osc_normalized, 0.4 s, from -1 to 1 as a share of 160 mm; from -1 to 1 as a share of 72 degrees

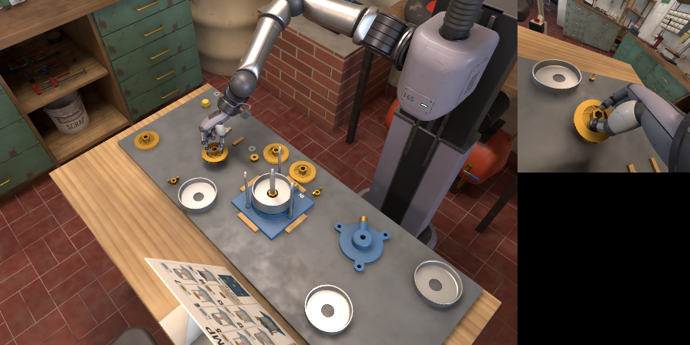R 540 -348 926, 24 29 -93, 82 -58 3, 8, tips 12 24 105, 13 52 106, 6 37 53, -9 36 48. Base. Camera 938 305 1755, -41 -47 -78, -73 68 -3

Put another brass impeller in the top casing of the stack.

[-0.011, 0.268, 0.388, -0.003, -0.001, 0.221, 1.00, 0.000, 0.000, 0.000, 0.000, 0.000, 0.000, 0.000, 0.000, 0.000, 0.000, 0.000, 0.000, 0.000, 0.000, 0.000]
